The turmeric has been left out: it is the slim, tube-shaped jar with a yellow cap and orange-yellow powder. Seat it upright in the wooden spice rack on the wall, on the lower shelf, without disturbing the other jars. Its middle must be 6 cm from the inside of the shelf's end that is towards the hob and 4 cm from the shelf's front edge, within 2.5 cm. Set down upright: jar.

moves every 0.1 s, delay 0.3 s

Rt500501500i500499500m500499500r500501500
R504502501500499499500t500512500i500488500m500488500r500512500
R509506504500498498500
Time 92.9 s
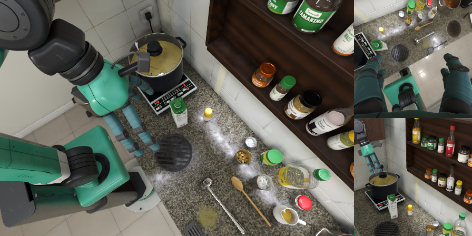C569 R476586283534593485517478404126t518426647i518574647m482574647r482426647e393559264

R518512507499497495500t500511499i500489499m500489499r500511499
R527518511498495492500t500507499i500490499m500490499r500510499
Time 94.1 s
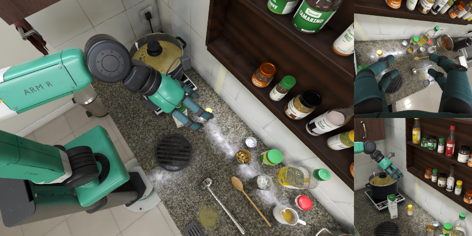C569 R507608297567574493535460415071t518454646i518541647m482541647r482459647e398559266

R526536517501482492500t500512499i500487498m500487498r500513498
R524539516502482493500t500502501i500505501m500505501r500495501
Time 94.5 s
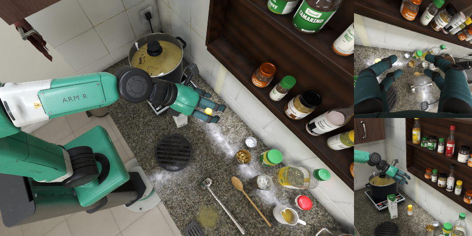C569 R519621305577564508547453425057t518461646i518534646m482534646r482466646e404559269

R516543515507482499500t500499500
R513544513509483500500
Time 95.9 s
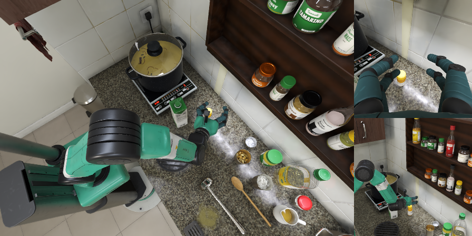C569 R528675326540539583591485463061t518462647i518539647m482539647r482461647e463583272

R493517505510493504500
R495512504507496503500
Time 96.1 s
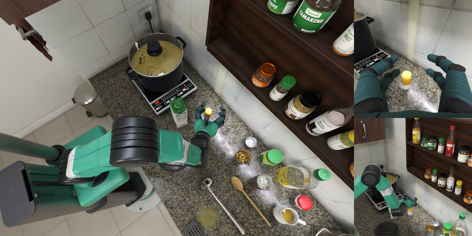C569 R526680329532532589595491469061t518462647i518539647m482539647r482461647e471590271

R497507502504498501500
R498503501502499500500
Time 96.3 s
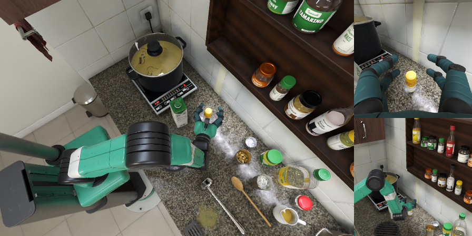C569 R524684330526526593597497474061t518462647i518539647m482539647r482461647e476597270

hold
hold
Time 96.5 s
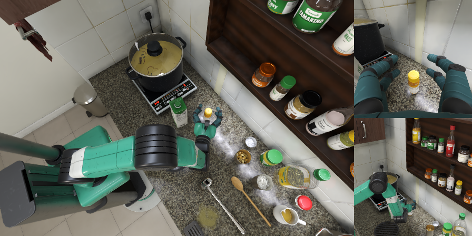C569 R523686331523522595597500476061t518462647i518539647m482539647r482461647e480602270

hold
R501506501
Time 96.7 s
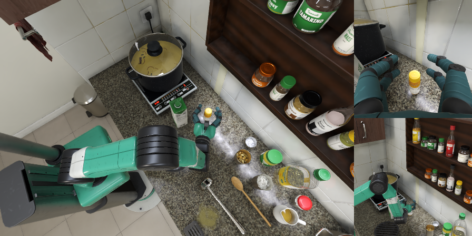C569 R523687331523521595597500477061t518462647i518539647m482539647r482461647e481603270

R502514502t500505500i500495500m500495500r500505500
R503525504
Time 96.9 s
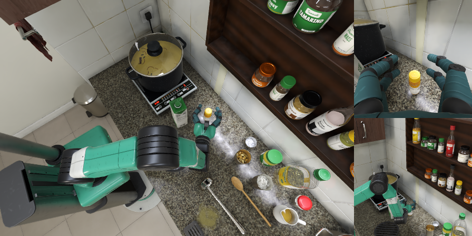C569 R523687331523521595597500477061t518462647i518539647m482539647r482461647e481603270

R503531505t500505500i500495500m500495500r500505500
R502535505t500503499i500495499m500495499r500505499
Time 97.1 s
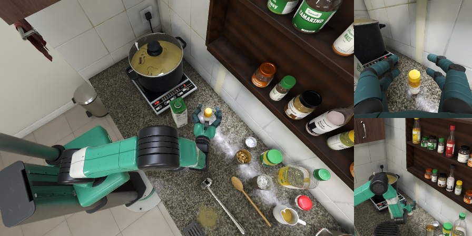C569 R523688331523521595597500477061t518462647i518539647m482539647r482461647e481604270

R501533505t500509498i500488498m500488498r500512498
R501528505t500501500i500499500m500499500r500501500
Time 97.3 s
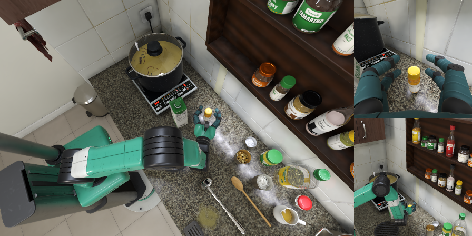C569 R524692332523521595597500477055t518465647i518536647m482536647r482464647e484608271

R501522504t500504501i500496501m500496501r500504501
R500516502t500503501i500497501m500497501r500503501
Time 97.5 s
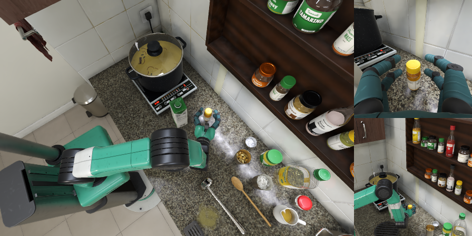C569 R524701333523521595597500477049t518468646i518532646m482532646r482468646e487614272

R500513501
Rt500505500i500495500m500495500r500505500
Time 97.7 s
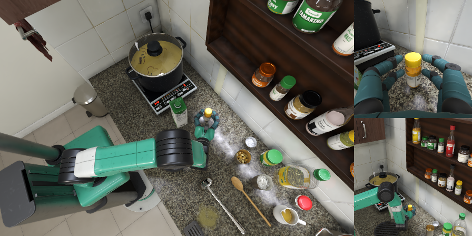C569 R525706334523521595597500477042t518471646i518528646m482528646r482472646e489620273

Rt500505500i500495500m500495500r500505500
R500500500t500501500i500499500m500499500r500501500
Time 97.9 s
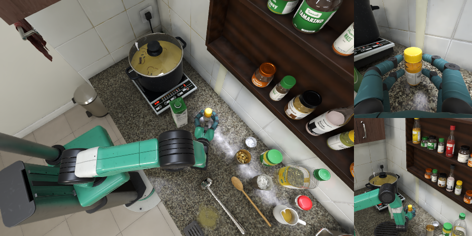C569 R524709334523521595597500477037t518473647i518527647m482527647r482473647e490623273

Rt500506498i500490497m500490497r500510497
Rt500513495i500481493m500481493r500519493
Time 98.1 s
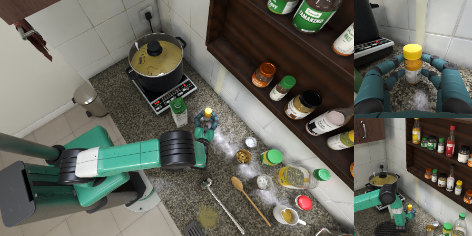C569 R525711334523521595597500477034t518475647i518525647m482525647r482474647e491625273

Rt500518493i500474490m500474490r500526490
Ri500476491
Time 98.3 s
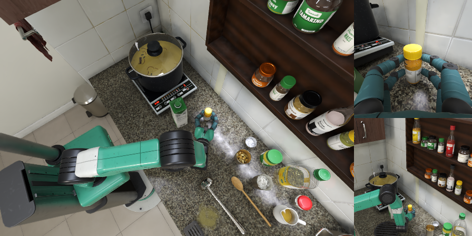C569 R525711334523521595597500477033t518475647i518525647m482525647r482475647e491624273

R500501500t500516494r500524491
hold
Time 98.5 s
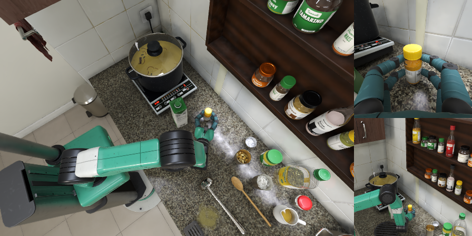C569 R525711334523521595597500477030t519477646i518523646m482524646r482476646e491624273

hold
R500494500
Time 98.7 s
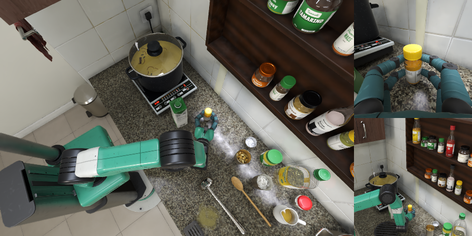C569 R525710334523521595597500477029t519477646i518523646m482523646r482477646e491624273

R500485500
R500472500
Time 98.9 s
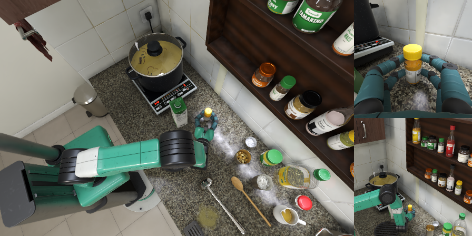C569 R525711334523521595597500477029t519477646i518523646m482523646r482477646e491624273

R500463500500501500500
R500453500500503500500
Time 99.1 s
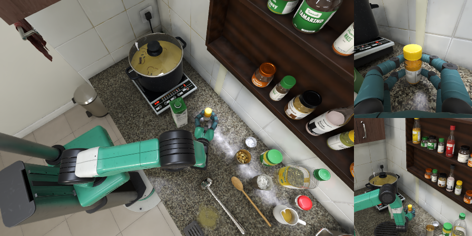C569 R525709334523521595597500477029t519477646i518523646m482523646r482477646e491624273

R499447500500504500500
R499444500500506500500
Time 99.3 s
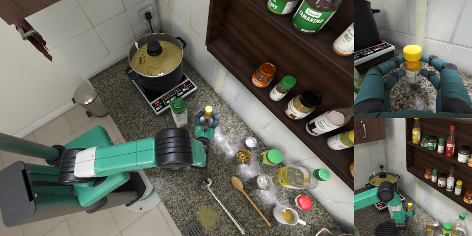C569 R525703334523521595597500477028t519478646i518522646m482523646r482477646e489619273

R499444501500507500500
R499445502500508500500
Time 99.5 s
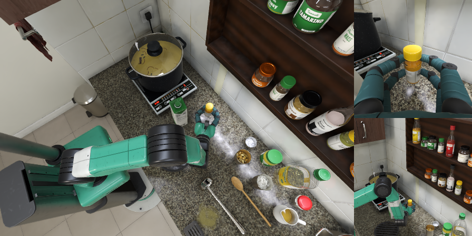C569 R525696334524521595597500475028t519478646i518522646m482523646r482477646e485611273

R498443502500509500500
R496444503500509500500
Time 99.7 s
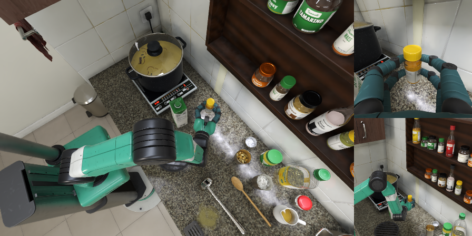C569 R525684334528521594596500471028t519478646i518522646m482523646r482477646e479601273

R495444504500510500500
R494445506500510500500
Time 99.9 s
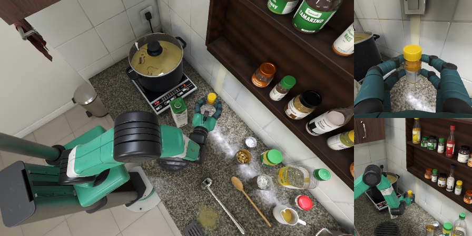C569 R525673335534522592594500466028t519478646i518522646m482523646r482477646e471591274

R493445507500510500500
R491446510500509500500
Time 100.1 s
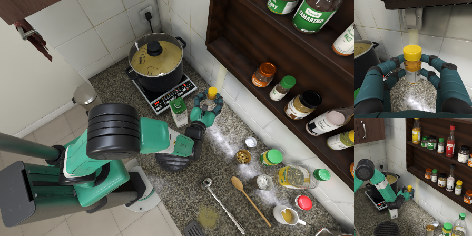C569 R524662335540522589591500460028t519478646i518522646m482523646r482477646e462582274

R490447512500509500500
R491447514500510500500
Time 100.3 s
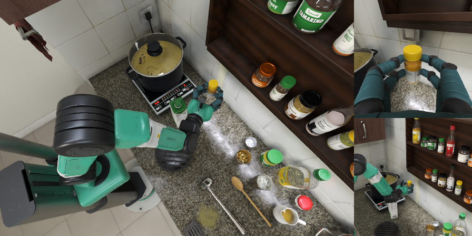C569 R523648336547522585587500452028t519478646i518522646m482523646r482477646e452575275

R493448515500510500500
R498454516500508500500
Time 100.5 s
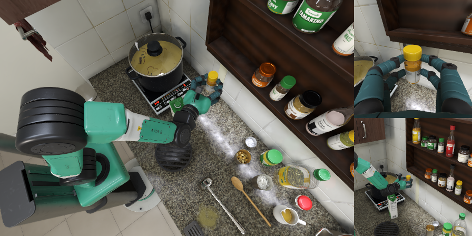C569 R521637338553522582584500446028t519478646i518522646m482523646r482477646e441569275

R502462515500507500500
R505473511500506500500
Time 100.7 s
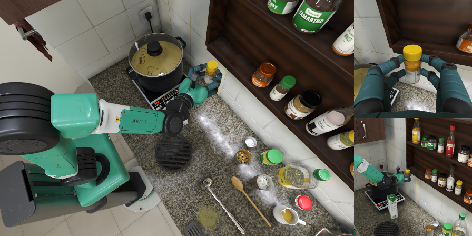C569 R520626341559522578580500440028t519478646i518522646m482523646r482477646e430564275

R504481508500504500500
R503489504
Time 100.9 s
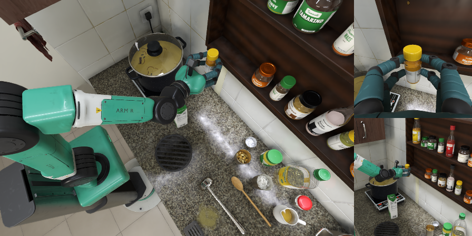C569 R519619344562522575577500437028t519478646i518522646m482523646r482477646e422562275

R502495502
hold
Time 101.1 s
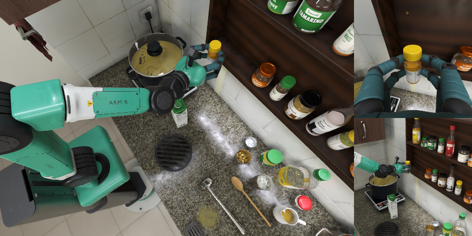C569 R521612347566523572574500433028t519478646i518522646m482523646r482477646e419561275

hold
hold
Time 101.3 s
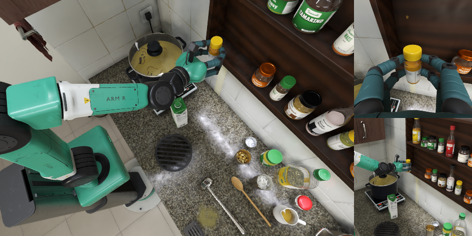C569 R521610347566523571573500432028t519478646i518522646m482523646r482477646e418561275

R504500504
R508500509
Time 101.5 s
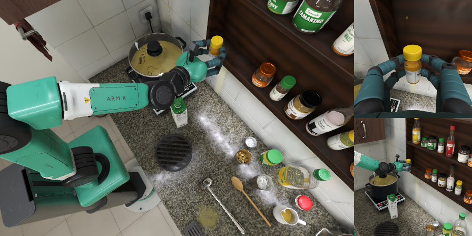C569 R521610347566523571573500432028t519478646i518522646m482523646r482477646e418561275

R513499516
R517500520
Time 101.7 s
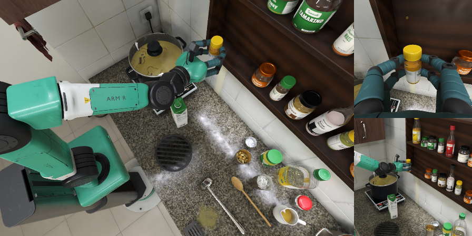C569 R521610347566522572573500432028t519478646i518522646m482523646r482477646e418561275

R519499522
R519500521
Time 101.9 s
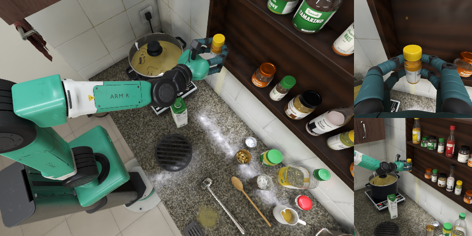C569 R524610350566522572573500432028t519478646i518522646m482523646r482477646e420562276

R515502518
R512503514
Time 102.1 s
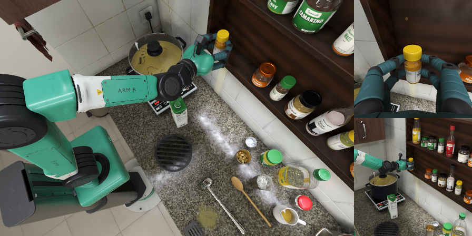C569 R527610354566523572573500432028t519478646i518522646m482523646r482477646e423563278

R509504510
R507504507
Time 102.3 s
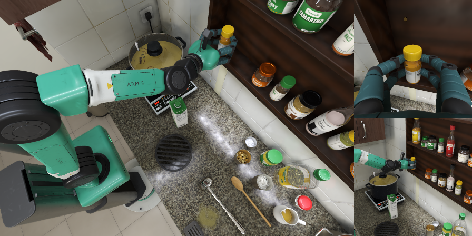C569 R531610358566523572573500432028t519478646i518522646m482523646r482477646e427564281

R503502504
R501500502
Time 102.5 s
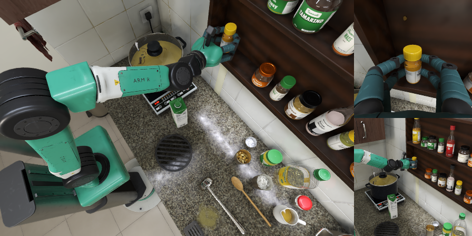C569 R534610361566523572573500432028t519478646i518522646m482523646r482477646e430566283

hold
hold
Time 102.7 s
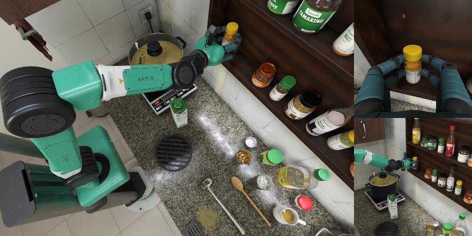C569 R535611362566523572573500432028t519478646i518522646m482523646r482477646e432567284

hold
R500502499
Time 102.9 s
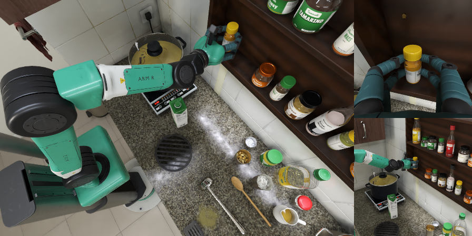C569 R535611363566522572573500432028t519478646i518522646m482523646r482477646e433567285

R500504499
R500506500
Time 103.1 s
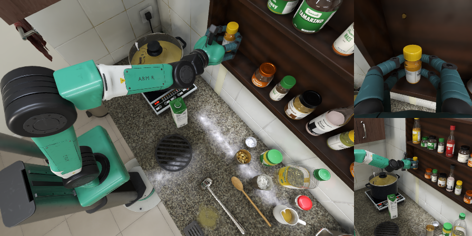C569 R535611363566522572573500432028t519478646i518522646m482523646r482477646e433567285

R500505500
R500505500
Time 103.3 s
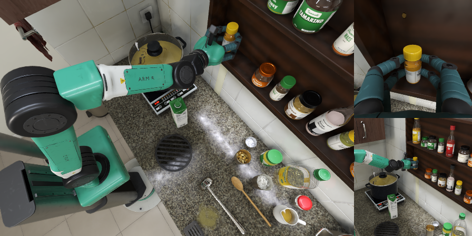C569 R535612362566522572573500432028t519478646i518522646m482523646r482477646e433567285

R500505500
R500500500
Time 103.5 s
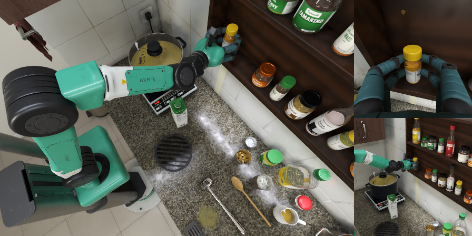C569 R535613362566522572573500432028t519478646i518522646m482523646r482477646e433567285

hold
hold
